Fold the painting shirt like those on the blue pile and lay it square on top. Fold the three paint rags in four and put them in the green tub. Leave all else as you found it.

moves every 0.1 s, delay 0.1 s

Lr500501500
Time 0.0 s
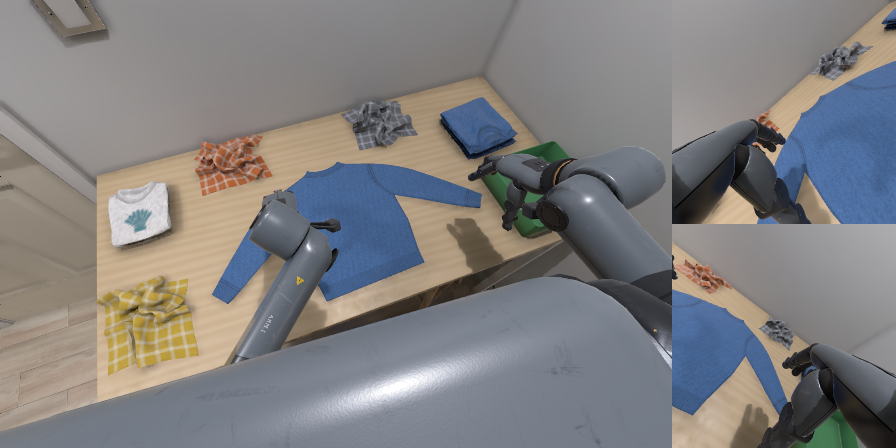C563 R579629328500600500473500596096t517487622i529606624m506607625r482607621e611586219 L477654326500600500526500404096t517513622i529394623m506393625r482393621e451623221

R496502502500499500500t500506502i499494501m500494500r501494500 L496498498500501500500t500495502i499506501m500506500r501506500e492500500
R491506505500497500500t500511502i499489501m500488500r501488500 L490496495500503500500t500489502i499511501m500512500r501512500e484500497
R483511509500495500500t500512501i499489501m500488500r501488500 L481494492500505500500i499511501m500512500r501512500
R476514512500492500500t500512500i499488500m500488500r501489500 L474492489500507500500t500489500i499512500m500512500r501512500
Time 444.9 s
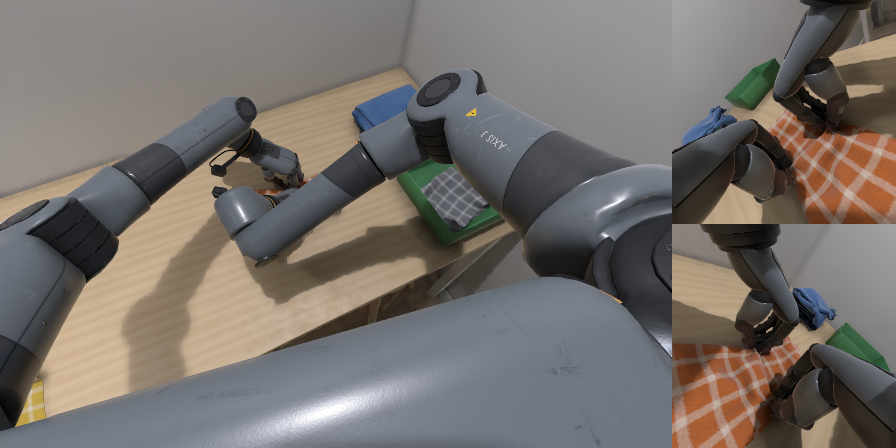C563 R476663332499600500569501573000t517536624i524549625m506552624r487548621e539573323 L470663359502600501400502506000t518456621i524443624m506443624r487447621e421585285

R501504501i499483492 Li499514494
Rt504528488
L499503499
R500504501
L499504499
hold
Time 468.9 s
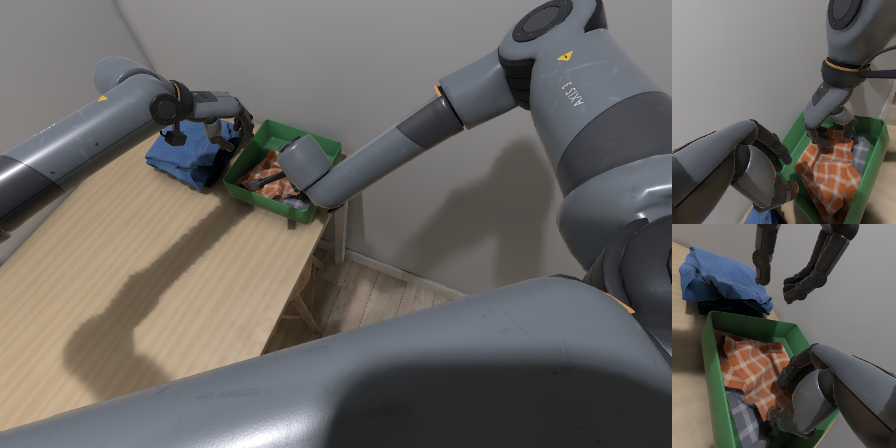C563 R477652353500600500473500596030t517524624i526570625m506570625r485570621e562556328 L449626363502600507425506434022t517472623i525433625m506434624r486433621e390574265

R500503500
R499505501
R500505501
R500505501500499500500
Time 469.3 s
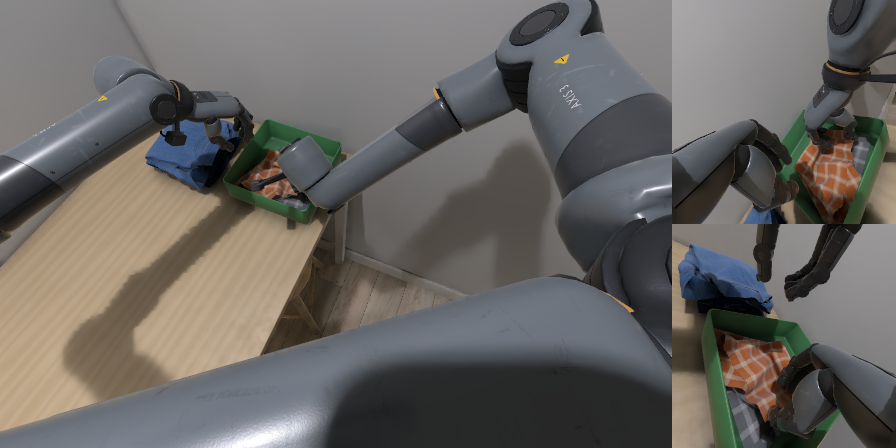C563 R477654353500600500473500596030t517524624i526570625m506570625r485570621e562557328 L449626363502600507425506434022t517472623i525433625m506434624r486433621e390574265

R500505500
R500505501
R500506501
R500506501
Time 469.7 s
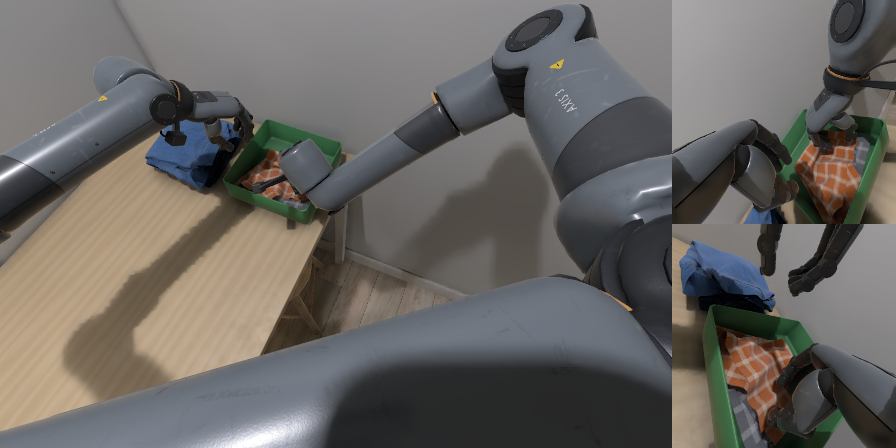C563 R477656353500600500472500596030t517524624i526570625m506570625r485570621e561559328 L449626363502600507425506434022t517472623i525433625m506434624r486433621e390574265

R500506501
R500505501
R499505501
R499504500
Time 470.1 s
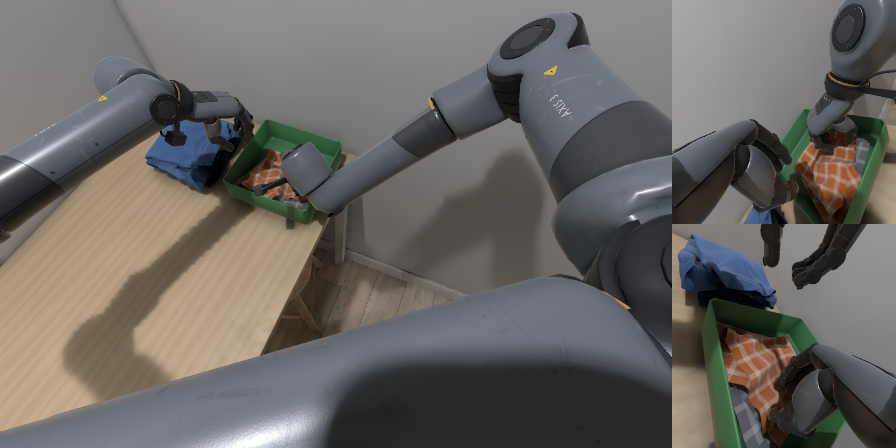C563 R477659354500600500472500596030t517524624i526570625m506570625r485570621e561560327 L449626363502600507425506434022t517472623i525433625m506434624r486433621e390574265

hold
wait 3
R500501500
hold
R500502500
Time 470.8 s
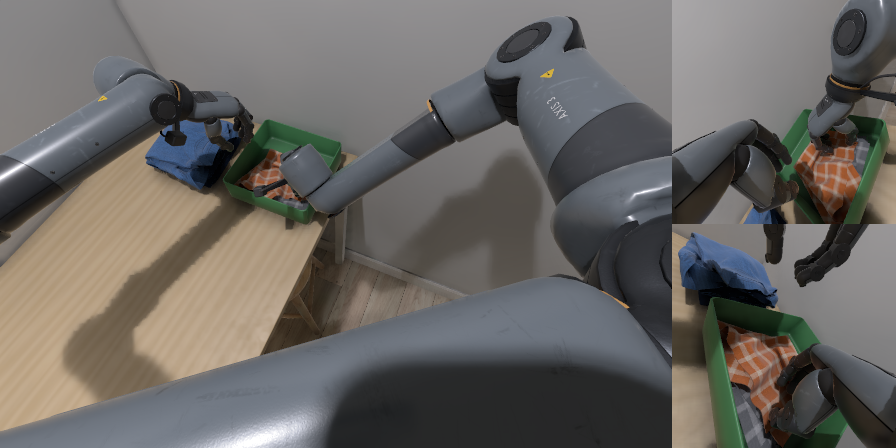C563 R477660354500600500472500596030t517524624i526570625m506570625r485570621e560561327 L449626363502600507425506434022t517472623i525433625m506434624r486433621e390574265

hold
R500502500
hold
hold
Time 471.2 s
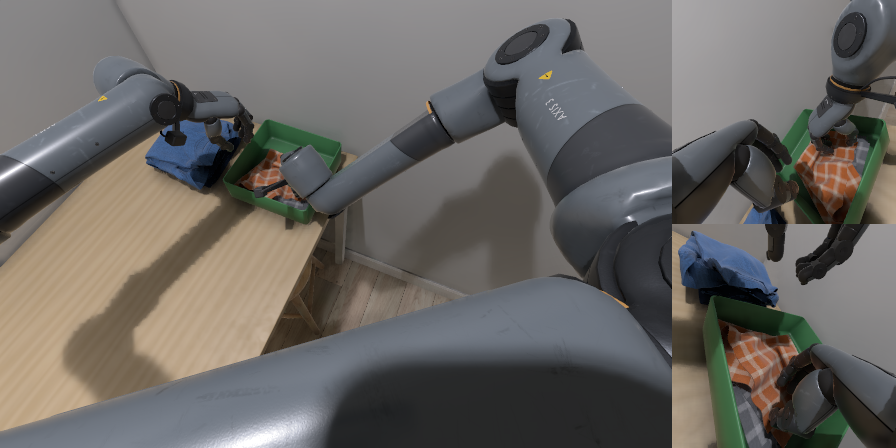C563 R476660354500600500472500596030t517524624i526570625m506570625r485570621e560562327 L449626363502600507425506434022t517472623i525433625m506434624r486433621e390574265

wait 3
R501501500
R500502500
R500502500
hold
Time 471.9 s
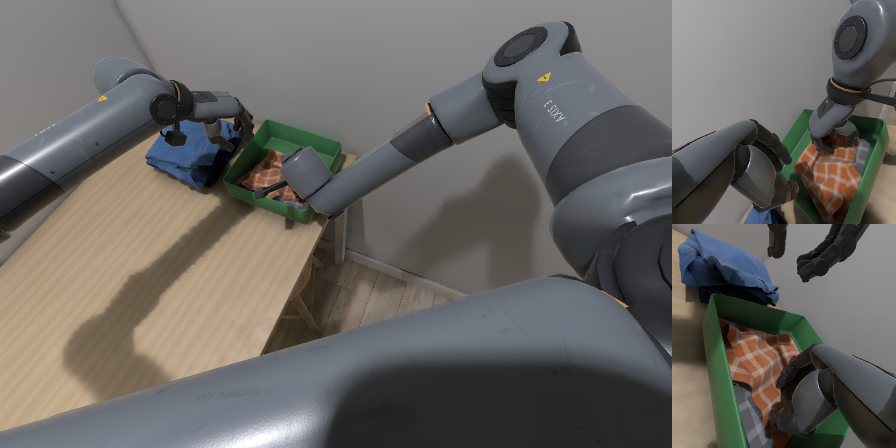C563 R476661354500600500472500596030t517524624i526570625m506570625r485570621e560562327 L449626363502600507425506434022t517472623i525433625m506434624r486433621e390574265

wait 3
R500501500
R500502500
hold
R500501499
